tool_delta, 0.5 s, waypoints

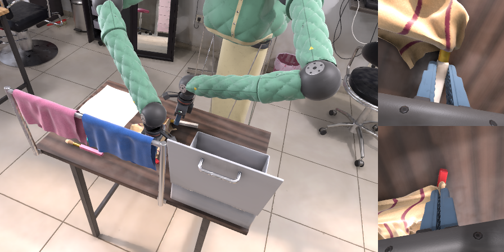R -60 847 714, 0 100 3, -35 2 -94, 2. L 30 866 930, -18 98 1, 17 2 98, 15. Camera 1653, 7 69 72, 100 -10 0

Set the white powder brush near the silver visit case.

R500499497497501500498 L501514498502500472485
